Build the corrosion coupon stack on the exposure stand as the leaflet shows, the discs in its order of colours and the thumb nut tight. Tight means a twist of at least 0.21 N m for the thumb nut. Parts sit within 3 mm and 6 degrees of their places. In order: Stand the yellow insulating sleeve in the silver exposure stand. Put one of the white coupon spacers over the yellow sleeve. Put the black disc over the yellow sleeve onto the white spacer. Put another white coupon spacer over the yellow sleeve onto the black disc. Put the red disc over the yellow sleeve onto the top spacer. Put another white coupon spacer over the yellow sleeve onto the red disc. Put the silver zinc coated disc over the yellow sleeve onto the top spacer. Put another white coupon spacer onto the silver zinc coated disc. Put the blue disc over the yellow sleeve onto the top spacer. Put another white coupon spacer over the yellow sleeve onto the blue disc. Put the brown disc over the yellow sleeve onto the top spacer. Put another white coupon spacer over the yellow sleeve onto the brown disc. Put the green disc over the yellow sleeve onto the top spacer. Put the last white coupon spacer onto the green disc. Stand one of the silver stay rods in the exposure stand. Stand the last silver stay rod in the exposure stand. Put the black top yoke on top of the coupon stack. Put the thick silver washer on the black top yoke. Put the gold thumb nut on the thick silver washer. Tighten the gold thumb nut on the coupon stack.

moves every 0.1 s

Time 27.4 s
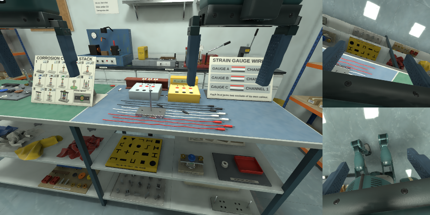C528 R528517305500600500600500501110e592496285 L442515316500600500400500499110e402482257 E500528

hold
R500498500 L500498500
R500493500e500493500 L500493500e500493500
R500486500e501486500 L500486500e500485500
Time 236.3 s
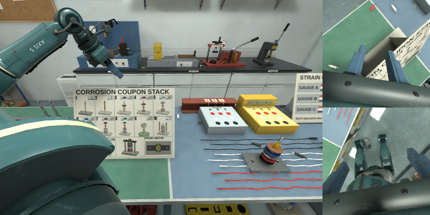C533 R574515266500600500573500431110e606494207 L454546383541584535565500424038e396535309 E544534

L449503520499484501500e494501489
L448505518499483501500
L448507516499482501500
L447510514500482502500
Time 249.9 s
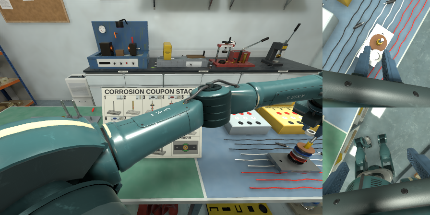C533 R574515266500600500573500431110e604493207 L629576332547586517534500406023e527540314 E544534

B522478498
B515485499
hold
hold
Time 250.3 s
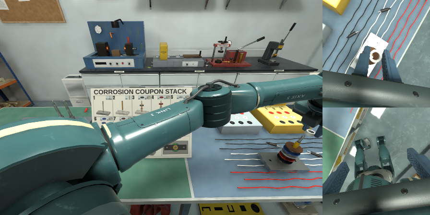C533 R574515266500600500573500431110e606494206 L628576332547587517534500406023e528539314 E544534

hold
hold
hold
hold
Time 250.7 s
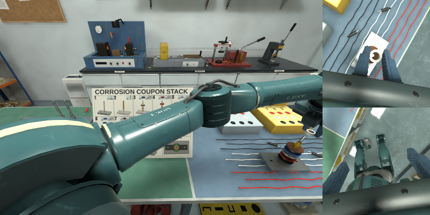C533 R574515266500600500573500431110e606493206 L629576332547587517534500406023e529539314 E544534

hold
L499503501
L499506502500499500500
L498507502
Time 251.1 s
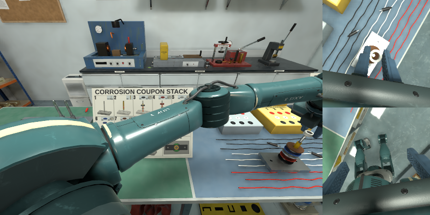C533 R574515266500600500573500431110e606493206 L628578332547586517534500406023e528540314 E544534

L498506502
hold
L500501500
hold
hold
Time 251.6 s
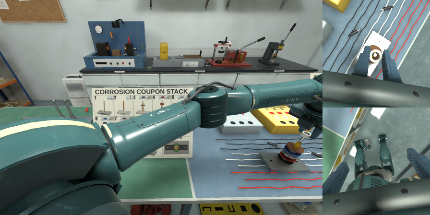C533 R574515266500600500573500431110e606494206 L628579333547586518534500406023e528541315 E544534

L501508500
L502516500
L501521499
L500521500
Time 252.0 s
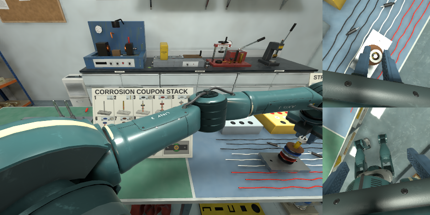C533 R574515266500600500573500431110e606493206 L628586333547587517534500406023e528544315 E544534

L500519501
L500517500
L500516499
L500514499500500500514
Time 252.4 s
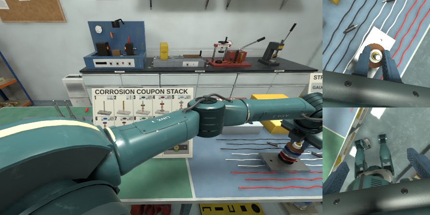C533 R574515266500600500573500431110e606493206 L628594333547587518534500406023e528548315 E544534

L500508500
hold
L500501500
hold
hold
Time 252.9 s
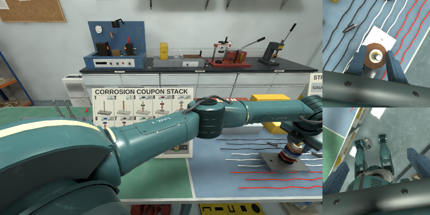C533 R574515266500600500573500431110e606493206 L628595333547586518534500406037e528549315 E544534

L500492500
L500481501
L498467502
L494458502499499500500
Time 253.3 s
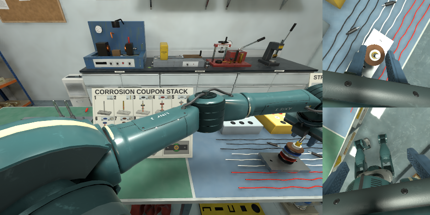C533 R574515266500600500573500431110e606493206 L628584333547586517535500406037e527545316 E544534

L484456507499498500500
L474458512500497501500
L468460515500497501500
L464463515500498501527
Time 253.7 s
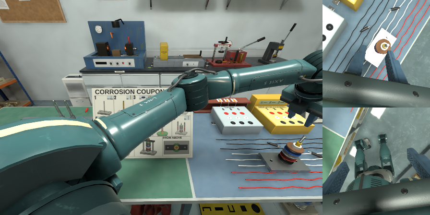C533 R574515266500600500573500431110e606493206 L616566338546587519538500408037e519537326 E544534

L460468517500499500500
L457474518500501499500
L454482519500503499500
L452487519500505499500
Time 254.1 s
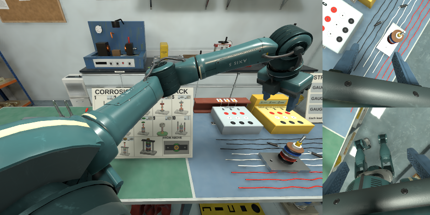C533 R574515266500600500573500431110e606494206 L596555346548586519536500407064e502534339 E544534

L451489520500506499500
L451490520500506499500
L451490520500505498500
L451491520500504498500
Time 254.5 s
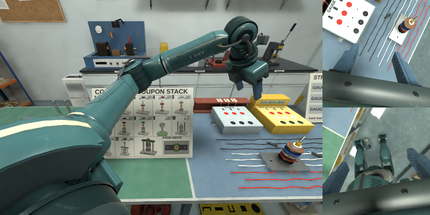C533 R574515266500600500573500431110e606494206 L575550354552584515529500404064e481536347 E544534

L451492520500503499500
L450493520
L450494520500500500500
L450495519500498499500
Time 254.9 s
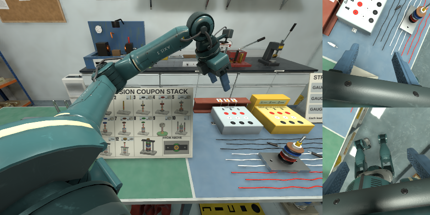C533 R574515266500600500573500431110e606494206 L552547363554583515527500404064e460538349 E544534

L449496519500496500500
L449496520500495500500
L450497520500494500500
L449499519500492501500
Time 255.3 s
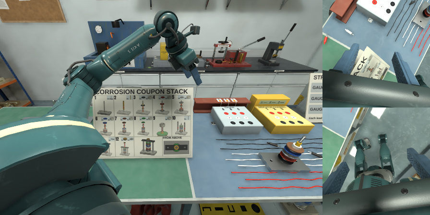C533 R574515266500600500573500431110e606494206 L530546371553583520536500407064e440539346 E544534

L449500519499490501500
L449500519499489501500
L448501519500488501500
L448501519500488501500
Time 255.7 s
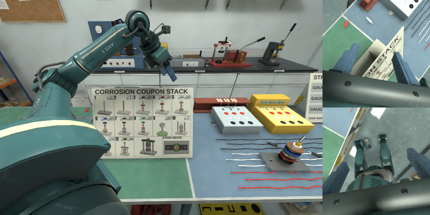C533 R574515266500600500573500431110e606494206 L506546380548583529551500414064e424539339 E544534

L448500519499488502500
L449501519499488502500
L449502518499488501500
L447502517500488501500
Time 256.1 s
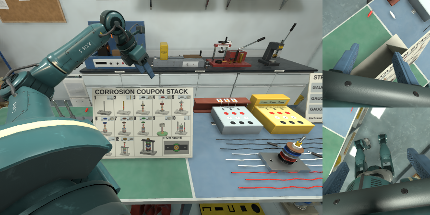C533 R574515266500600500573500431110e606494206 L483546388540584535566500425064e412539330 E544534

L447503516500487501500
L447505514499486501500
L446507512499486501500
L446508510500486501500e482500478
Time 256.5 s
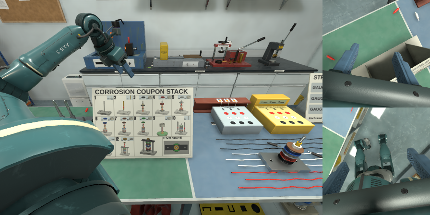C533 R574515266500600500573500431110e606494206 L459549394531585542580500441064e402537319 E544534

L446510508500485500500
L446511507500484500500
L446513505499484501500
L447513502499484501500
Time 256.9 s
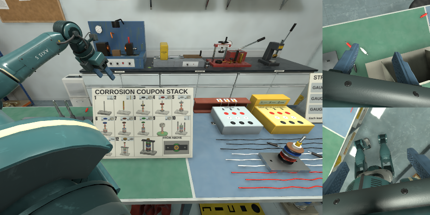C533 R574515266500600500573500431110e606494206 L435554396520586548592499462064e395537309 E544534

L446515500500483501500e489499478
L447517498500483501500e490500478
L447518496500483500500e491500478
L448519494500482500500e492501479
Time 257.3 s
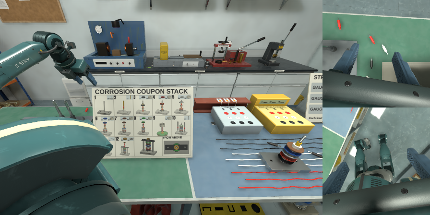C533 R574515266500600500573500431110e606493206 L411562395507586551599499487064e391536298 E544534

L449521492500482501500
L450522490500482500500
L450523488499482500500
L452524487499482501500e496503483
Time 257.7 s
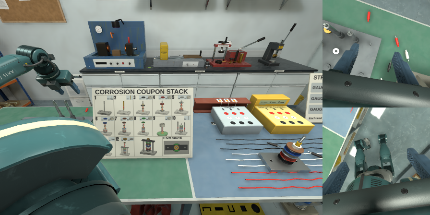C533 R574515266500600500573500431110e606494206 L389573390493586550599500515064e388537289 E544534

L452525485500481501500
L453525484500482500500
L453525483500482500500
L454526483500482500500e498506492
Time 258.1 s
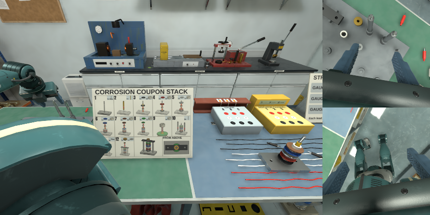C533 R574515266500600500573500431110e606494206 L368584383479586546591500542064e387538283 E544534

L454526483500482501500e499507494
L454526483500481501500e499507498
L454525482500481500500
L454525483500482500500
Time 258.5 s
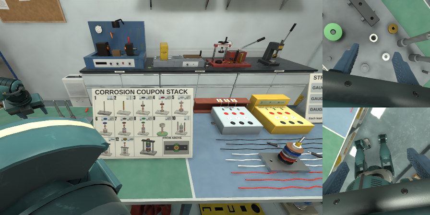C533 R574515266500600500573500431110e606494206 L347596375468587538575499566064e386542282 E544534

L454526483500482501500
L455525483500482501500
L456523483500485500500e503512514
L460520485500490500500e503517516
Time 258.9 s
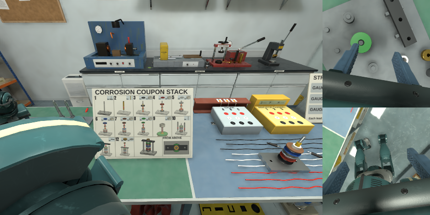C533 R574515266500600500573500431110e606494206 L327607367459587529557500582064e387545287 E544534

L469515489500494500500
L480509493
L490503497
hold
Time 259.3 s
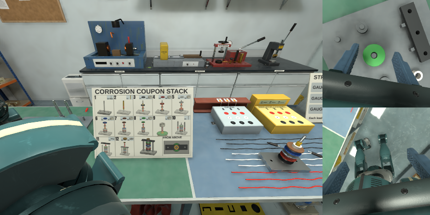C533 R574515266500600500573500431110e606493207 L320610364458587527554499584064e389549291 E544534

hold
hold
L500500500
L500502500
L500509500
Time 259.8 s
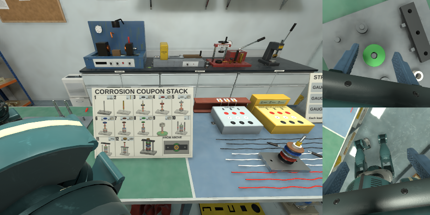C533 R574515266500600500573500431110e606493207 L320611364458587527554500584064e389549291 E544534

L500516500
L500519500
L500517500
L501510500
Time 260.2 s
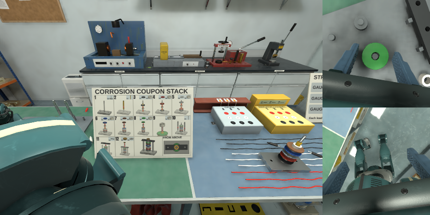C533 R574515266500600500573500431110e606493206 L320618364458587527554500584064e390553293 E544534

hold
L500500499
L500500499500500500477
hold
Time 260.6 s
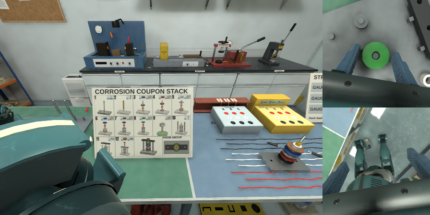C533 R574515266500600500573500431110e606493206 L320619364458587527554500584055e390553293 E544534

hold
hold
hold
hold
L500492500
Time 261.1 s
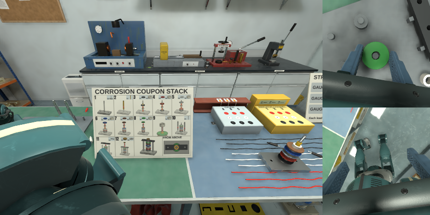C533 R574515266500600500573500431110e606493206 L320618364458587527554500584049e390553293 E544534

L500481500
L501468501
L504459503500502500500
L514456509499506500500e497482490
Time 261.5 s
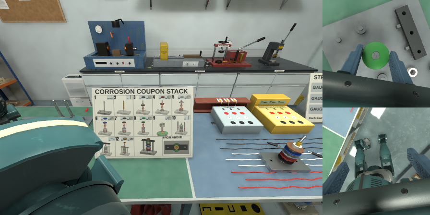C533 R574515266500600500573499431110e606493207 L321603365459587528556500583049e388546290 E544534

L523458515499511500500e497484492
L532463520500514499500
L538470522500515499500
L543478522500514500500
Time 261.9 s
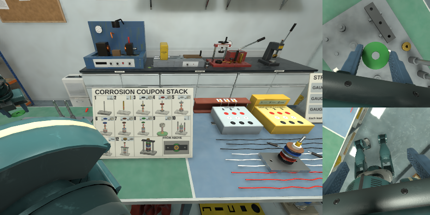C533 R574515266500600500573499431110e606494206 L336588374466587536572500569049e387540287 E544534

L547484522500514499500
L549488522499514499500e501497501
L550490522499514499500e501501506
L550491522500514499500
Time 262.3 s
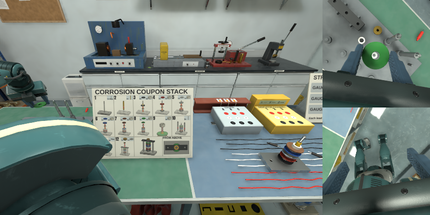C533 R574515266500600500573499431110e606494206 L358583384475587541585500552049e388538287 E544534

L549490522500514499500
L549490521499514500500
L550490521499514500500e504501515
L550491521500514499500
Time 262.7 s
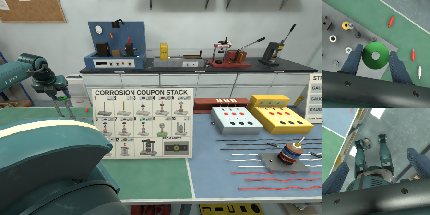C533 R574516266500600500573500431110e607494206 L380579393484588545595500533049e389538293 E544534

L550490521500514499500
L551491519499514500500
L551491518499514500500e509502522
L552491517499513499500e510505522
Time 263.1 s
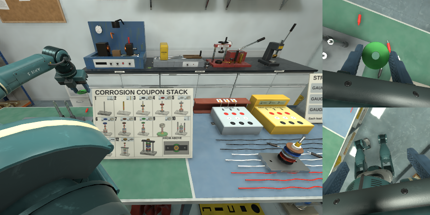C533 R574516266500600500573500431110e607493206 L403574402494588546599500512049e392536302 E544534

L552491515499513499500
L552491513500513500500
L553492511500512500500
L554493509499512500500
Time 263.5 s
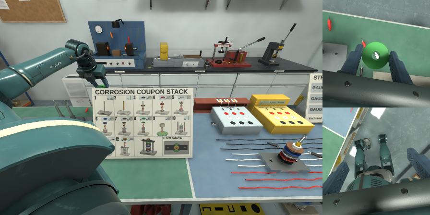C533 R574515266500600500573500431110e606494206 L427570408504589546600500493049e398537313 E544534

L554493508499512500500
L553493506499511500500
L553494504499511500500
L554495502499510500500
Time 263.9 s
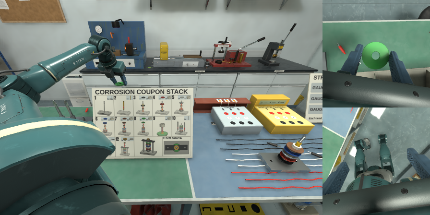C533 R574515266500600500573499431110e606494206 L450567410511590543597500475049e406539324 E544534

L554495501499510500500
L554495499499510500500
L554495497499509500500
L554496495499509500500
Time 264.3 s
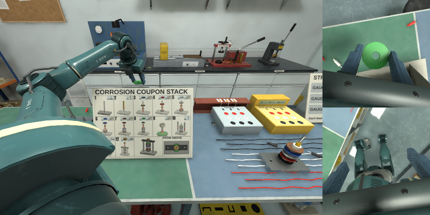C533 R574515266500600500573499431110e606494206 L475565409516590539592500461049e417541334 E544534

L554496494499509500500
Re500501500 L553496493500508500500e529499517
L553497491500508500500
L553497490499508500500
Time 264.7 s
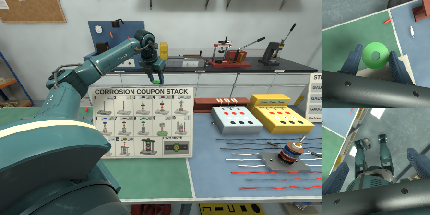C533 R574515266500600500573500431110e606494207 L499563406521591536586500450049e430541342 E544534

L553498490499507500500
L553497490499507501500
L552497489499508501500
L552498487499508500500
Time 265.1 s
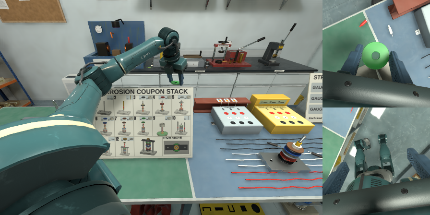C533 R574515266500600500573499431110e606494207 L522562401524592532580500440049e447540348 E544534

L552500485500509500500
L551501483500509500500
L551502481500509500500
L550502479501510499500
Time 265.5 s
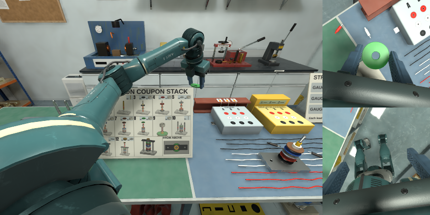C533 R574515266500600500573499431110e606494206 L545563394528592528571500429049e464540350 E544534

L548503477501510499500
L547505474501510498500
L546506472501511498500
L545507470501512498500
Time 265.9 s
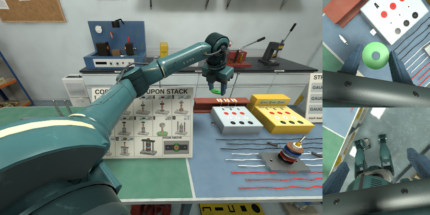C533 R574515266500600500573499431110e606494206 L566565382534591524558500419049e478540348 E544534

L543508468501512498500
L542509466501511498500
L540510464501512498500
L540510463501512497500
